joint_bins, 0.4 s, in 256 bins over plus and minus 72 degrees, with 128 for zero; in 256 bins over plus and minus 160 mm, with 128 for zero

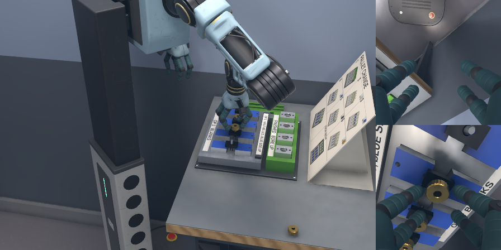R joints 21 55 -76 126 33 -70 -89, 259 -146 52, 5 13 -99, -95 32 -1, 34, tips 18 -25 131, 19 25 131, -19 24 131, -19 -25 131. L joints -15 43 -33 136 24 -97 -35, 242 182 104, 0 0 -100, -8 100 0, 52, tips 19 34 131, 19 -34 131, -19 -34 131, -19 34 131. Torso joints 938. Base. Camera -548 -1219 922, 42 72 -55, 85 -52 -3

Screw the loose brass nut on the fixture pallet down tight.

131 128 126 127 132 128 115 78 128 128 128 128 128 128 128 128 128 128 128 128 128 128 128 128 128 128 128 118 128 128 128 128 128 128 128 128 128 128 128 128 128 128 128 128
